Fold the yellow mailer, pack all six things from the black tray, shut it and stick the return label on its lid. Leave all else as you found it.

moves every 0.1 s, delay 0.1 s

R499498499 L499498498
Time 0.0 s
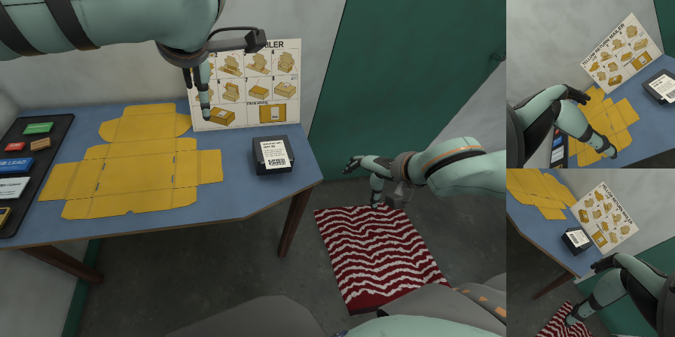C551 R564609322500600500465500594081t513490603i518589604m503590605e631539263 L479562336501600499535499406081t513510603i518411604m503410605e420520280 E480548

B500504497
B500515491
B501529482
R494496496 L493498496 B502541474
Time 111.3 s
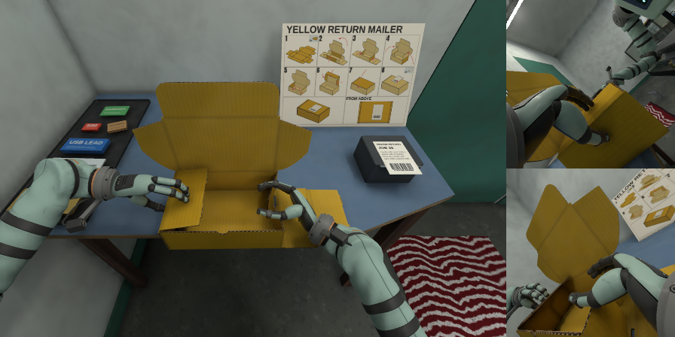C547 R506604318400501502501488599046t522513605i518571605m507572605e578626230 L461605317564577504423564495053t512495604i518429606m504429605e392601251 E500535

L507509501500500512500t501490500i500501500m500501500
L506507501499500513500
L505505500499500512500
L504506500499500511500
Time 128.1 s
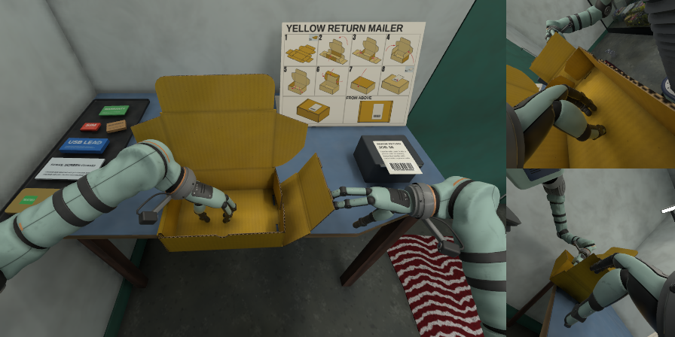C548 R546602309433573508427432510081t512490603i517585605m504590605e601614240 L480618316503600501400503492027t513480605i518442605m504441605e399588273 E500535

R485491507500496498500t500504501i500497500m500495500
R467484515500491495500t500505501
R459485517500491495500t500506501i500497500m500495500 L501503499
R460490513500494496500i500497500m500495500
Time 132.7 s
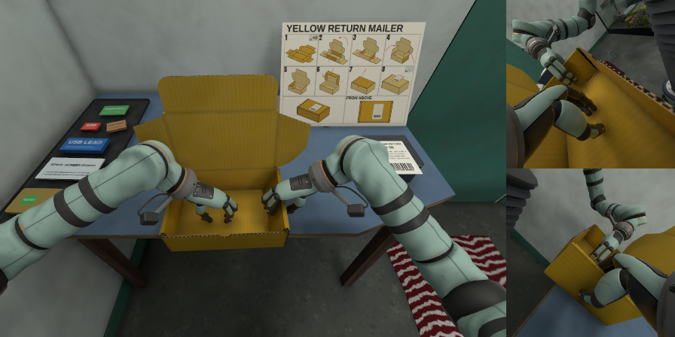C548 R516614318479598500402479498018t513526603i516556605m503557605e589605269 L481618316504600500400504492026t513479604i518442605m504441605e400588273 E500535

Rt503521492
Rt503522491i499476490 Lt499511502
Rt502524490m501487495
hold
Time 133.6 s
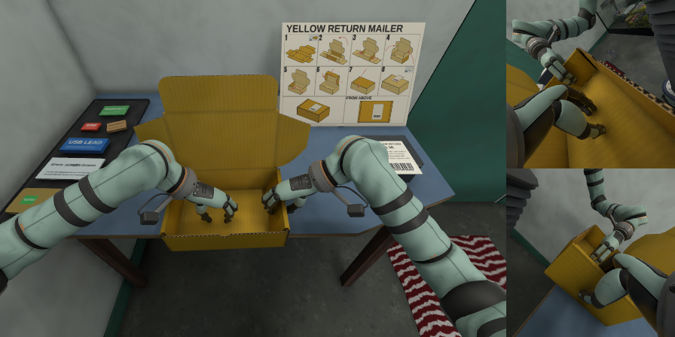C548 R516614318480598500402480498017t512526603i515556605m503557605e589605269 L481618316503600500400503492027t513480605i518442605m504441605e400588273 E500535

R505505500500500497500t499498500i499501500
R505506500500500497500t500497500i499500500m500501500
R504506501500501497500t500497500i499499499
R504506501i499497499 Lt500509501
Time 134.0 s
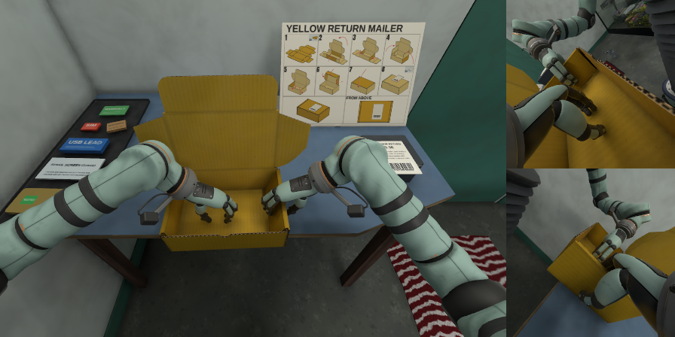C548 R517615318483599500401483499026t512524603i513563606m503563606e589604270 L481618316503600500400503492027t513481604i518442605m504441605e400588273 E500535

R503504500499500498500i499495499
R503503500i499493499m501494499
Ri499492498m501493498
Ri500491498m501492498 Lt500508501
Rt501497501i502494499m501496499
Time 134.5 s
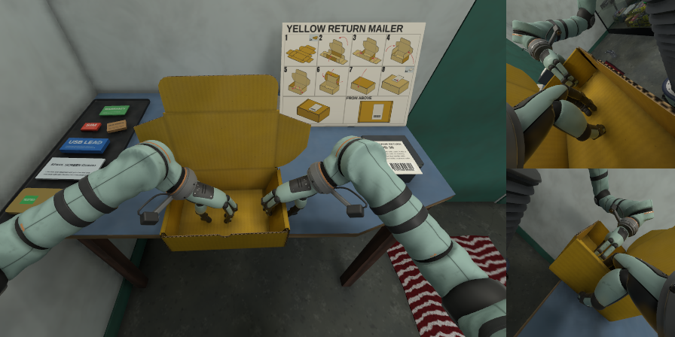C548 R517616318484599499401484499027t512523603i512563605m503563605e589604270 L481618316503600500400504492027t513481604i518442605m504441605e400588273 E500535

Rt501500501i505501500m501499500
R503501500t501501501m501500500
Ri504501501
Rt500502501i502500501m500499500 Lt500507501
Rt500503500i501500500m500499500 Lt499506501
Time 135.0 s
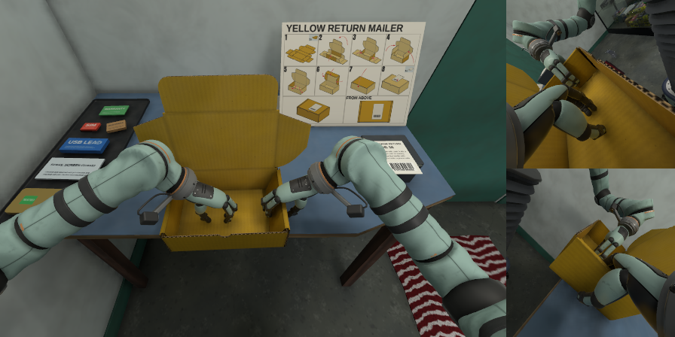C548 R517616318485599499401485499031t513523604i517567606m504567605e589604270 L481618316503600500400503492028t513482605i518442605m504441605e400588273 E500535

Rt500503500m500499500
Rt500503500m500499500
Rm500499500 Lt499505501
Rt500503500i500499500m500499500
Rt500503500i500499500
Rt500503500i500499500m500499500 Lt499504500
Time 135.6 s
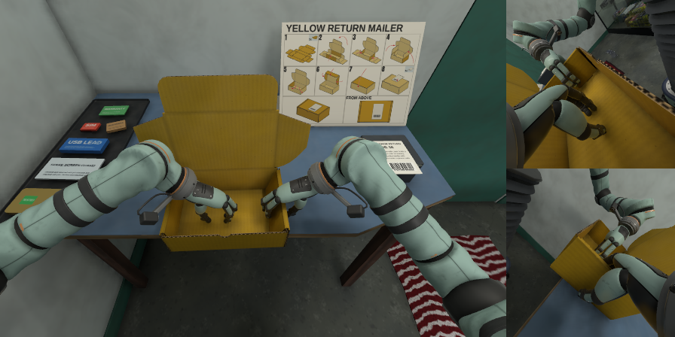C548 R517616318485599499401485499027t513528604i518568605m504568605e589604269 L481618316503600500400503492028t513481605i518442605m504441605e400588273 E500535

Rt500503500i500499500
Rt500503500
Rt500503500
Rt500503500 Lt499503500
Rt501510496i500492499m500495499
Rt503524488i500481497m500489498
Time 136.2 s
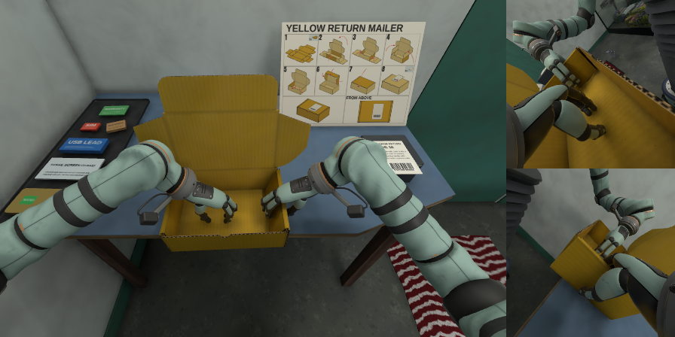C548 R517616318485599499401485499024t513531605i518568605m504568606e589604269 L481618316503600500400503491028t513481604i518442605m504441605e399588273 E500535

Rt505535477i499472493m500484496
Ri499473492 Lt499502501
Rt505535477i499473491m500485495
R499498500i500476492m500488496
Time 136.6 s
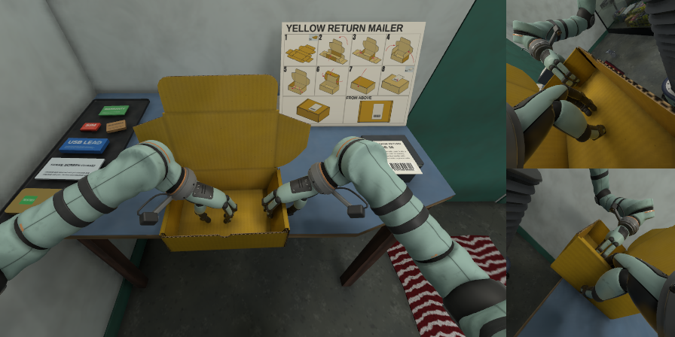C548 R517616318485599499401485499013t513535603i517560604m504562604e589604269 L481618316503600500400503491028t513482604i518442605m504441605e399588273 E500535

Rt506534477 Lt499501501
R498496499t506529480m500493498 Lt499499500
Lt499498500
R498496499 Lt499498500
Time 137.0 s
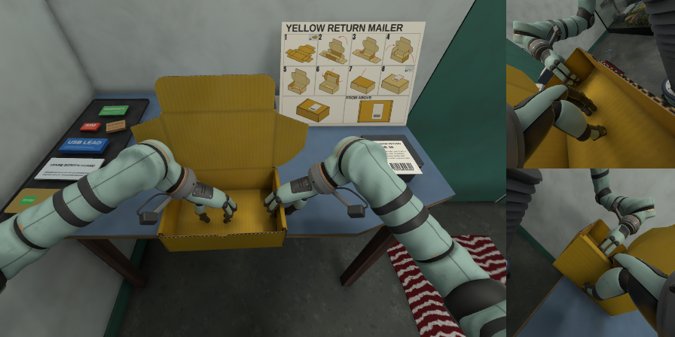C548 R518616318486599499401486499003t513540602i517556604m503557603e589604269 L481618316503600500400503491029t513483605i518442605m504441605e399588273 E500535

R498495499 Lt499497500
hold
Lt499496500
hold
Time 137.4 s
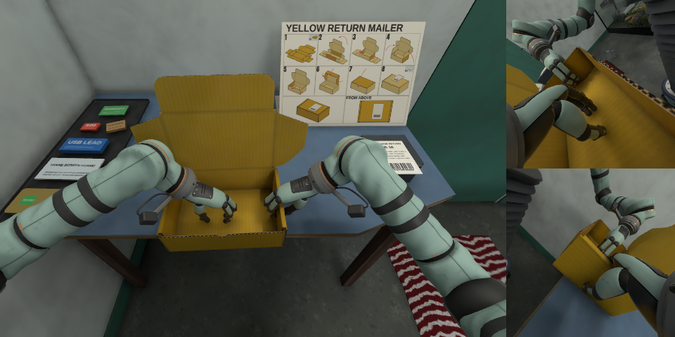C548 R518616318486599499401486499004t513540602i517556604m503557603e589603270 L480618316503600500400503491028t513482605i518442605m504441605e399588273 E500535

Lt499495500
Rt504526484i500485495
R498498499t502512494i500494498m500497499 Lt499494499
R498500499t500499500i500501500m500501500
R498501499 Lt499494499
R499502500t500499500i500502500m500502500
R499504500t500500499i500502500m500502500 Lt500494499
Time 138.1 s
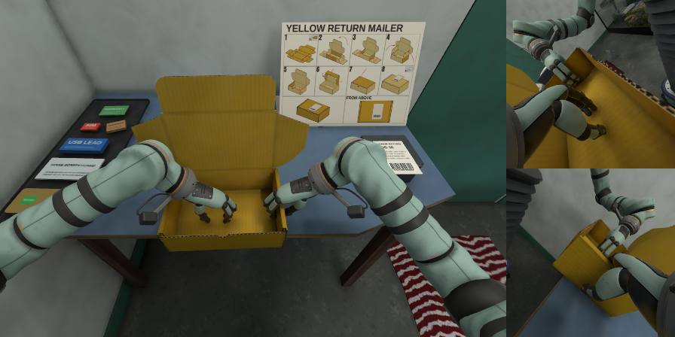C548 R517617318485599499401485499008t513537603i517557604m503558603e589604269 L480618316503600500400503491028t512481605i518442605m504441605e399588273 E500535

R499507500m500502500 Lt500494499
R500509500m500501500 Lt500493499
R501510499i500501500m500498500
R501510500t501502499m500496500
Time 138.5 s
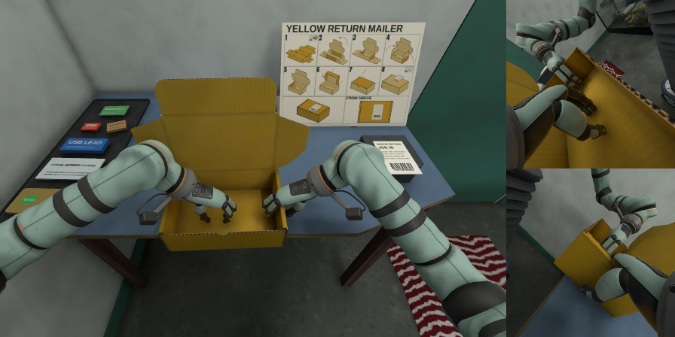C548 R517619318484599499401484499011t512535602i517559604m503560603e589605269 L480619316503600501400503491027t512481605i518442605m504441605e400588274 E500535

R501510500m500495500
Rt501503499m500495500 Lt501493499
hold
Ri499500500
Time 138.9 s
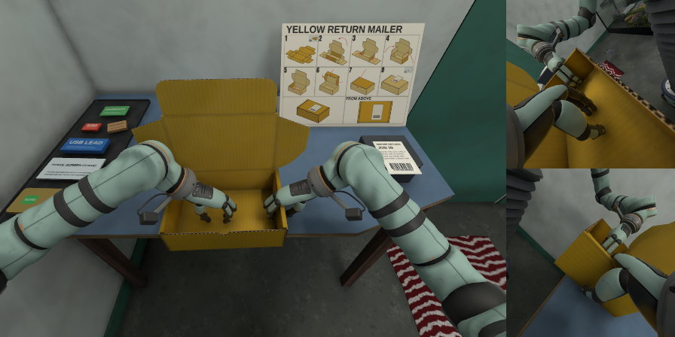C547 R517619318484599499401484499009t512535602i517559604m503555604e589605269 L480619317503600501400503492027t512481605i518442605m504441605e400588274 E500535

R501509500t501504499m500498499 L501502500t501493498
R500506500 L501487501
R499502501i500499500m500497499 L500467502
R499498501e496502500 L498455502t500502501e496477511
R498495500t501505499m500497499e496500501 L495455500t500505501e496477509
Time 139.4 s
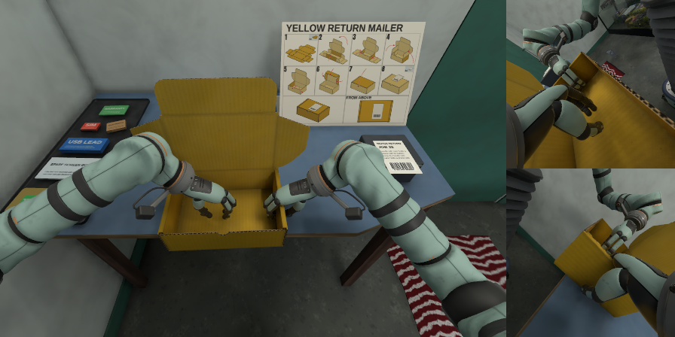C548 R517618318485599499401485499009t513535602i517559604m503555604e588605269 L480609317503600500400503492021t513474603i518442605m504441605e398581276 E500535

R498495499t501505498 L485466499500500498500t500505501
Rm500496498 L473479497500500496500
Rt501505498i501500500 L462490496500500494500
L457498496500500493500
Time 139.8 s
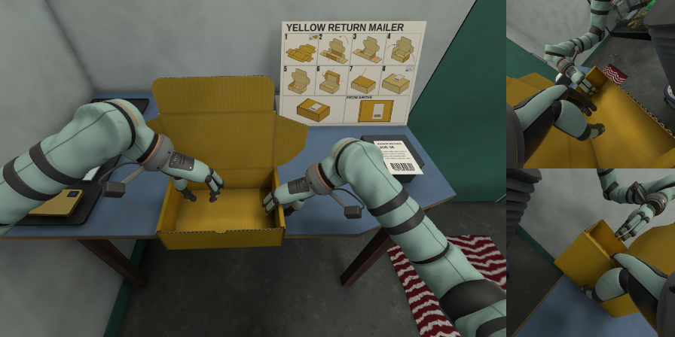C548 R516617318485599499401485499008t513535602i517559604m503554604e588605269 L471597316508600501401508492025t513479604i518442605m504441605e389576270 E500535

Rt501506497 L463509497500500494500
Rm501496498 L474520498500500496500
L486530499
Rt501507497m501495498 L495540499t500503501
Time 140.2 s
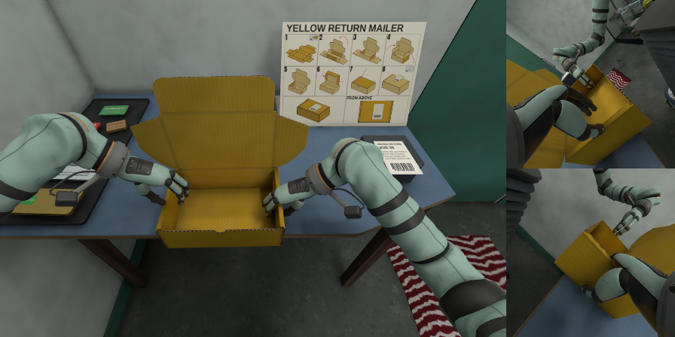C548 R516617318485599499401485499008t513536602i518559604m504554603e588605269 L458601316516599502402516491020t513474602i518442605m504441605e383579260 E500535

Rm500495498 L500548500t500511504
Ri500498500 L501500503500500500500t502517506i500499500m500499500
Rt500508497i500497500 Lt502519506
Ri500496500 L501502501500500499500
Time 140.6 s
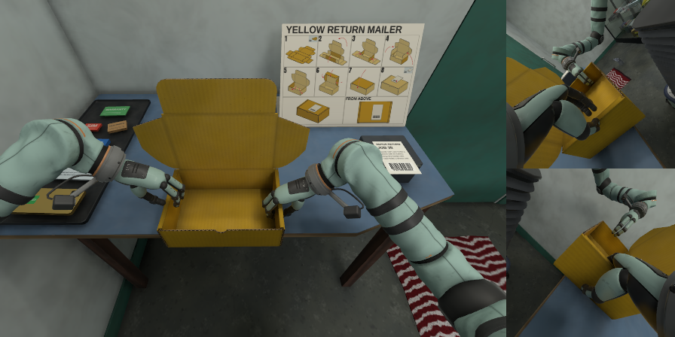C548 R516617318485599499401485499007t514536602i518558604m504554603e588605270 L456601316515599503402515491025t513478604i518441605m504441605e383579261 E500535

Ri500497500 Lt500501500
Rt500507497i499497500m500494498 L501497497t499496499
R500498499501501500500 L500502500500501500500
R499498501501502500500t500508497i500497499 L499512504499503500500
